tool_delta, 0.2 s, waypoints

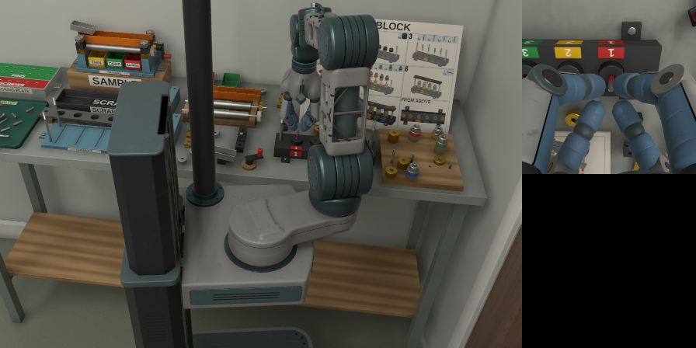R 126 867 1217, 1 100 0, -63 0 78, 17, tips 0 -18 157, 19 0 158, 0 18 157, -18 0 157. Base. Camera 963, 2 65 76, 100 -3 0

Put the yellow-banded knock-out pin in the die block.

R491462478500500500499t500501500i499500500m500500500r499500500 B500500500
